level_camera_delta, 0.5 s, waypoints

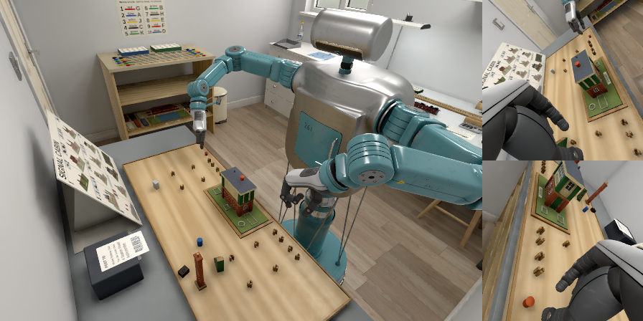R -139 605 937, -1 100 0, 6 0 -100, 15, tips 15 26 124, 16 67 125, 6 43 74. L 149 448 436, -1 100 0, 80 1 -59, 15, tips 15 -25 125, 15 -68 125, 7 -43 74. Base. Camera 680, 2 59 81, 100 -4 0

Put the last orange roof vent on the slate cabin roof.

R501501501500500500498t500501500i500499500m500500500 L504499494500501500500t500500500i500500500m500500500
